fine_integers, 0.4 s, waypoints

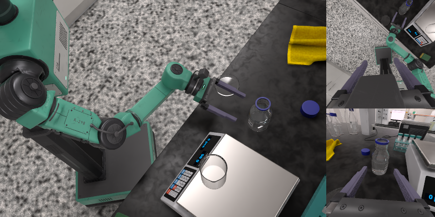R 604 -151 924, 80 -48 -36, -52 -86 0, 80. L 389 40 1322, 0 0 -100, 0 -100 0, 80. Camera 446 -608 1851, -7 47 -88, 98 -12 -15
60412,-15117,92432,22845,-6338,15577,8000,38883,4036,132189,31411,25,-27,8000

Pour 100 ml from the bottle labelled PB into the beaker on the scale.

65434,-18042,90994,23011,-6339,15559,8000,38929,4015,132174,31413,26,-20,8000
